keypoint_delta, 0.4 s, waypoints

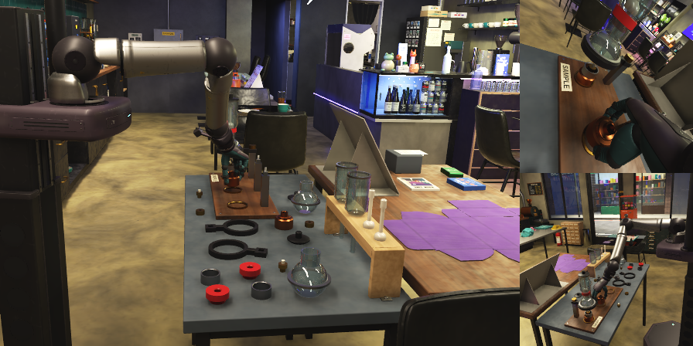R -83 483 1722, 0 100 0, 54 0 84, 47, tips 16 17 124, 23 81 125, 6 79 125, -10 43 56, -22 42 51. Base. Camera 544, 1 26 97, 100 -3 0

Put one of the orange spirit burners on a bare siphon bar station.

R507501496507499513491499488t503531491i499483497m500486496r500500500l501499501 B500500500
